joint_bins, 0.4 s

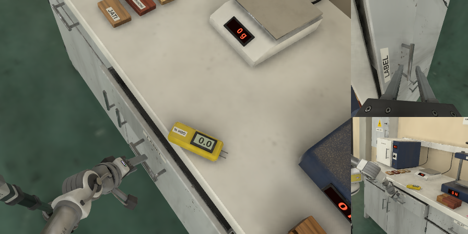R joints -13 95 52 112 -152 26 -19, 154 484 750, -18 62 -76, 0 -78 -63, 34. Torso joints 365. Camera 447 345 1632, -35 31 -88, 57 82 5

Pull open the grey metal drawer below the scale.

117 142 129 107 132 124 119 107 129
